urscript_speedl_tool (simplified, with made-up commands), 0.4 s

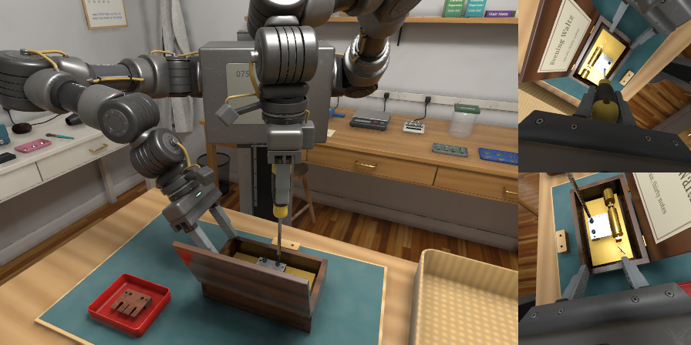R -74 406 480, 53 82 -22, -38 0 -92, 59. L 35 268 450, 1 100 0, 2 0 100, 33. Camera 488, 0 47 88, 100 1 0

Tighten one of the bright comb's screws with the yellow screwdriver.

right: speedl(in_tool([0.000, 0.000, 0.000, 0.00, 0.00, 0.00]), a=5)
right: rq_move(117)
left: speedl(in_tool([0.005, 0.004, 0.009, -0.01, 0.01, -1.90]), a=5)
left: rq_move(254)
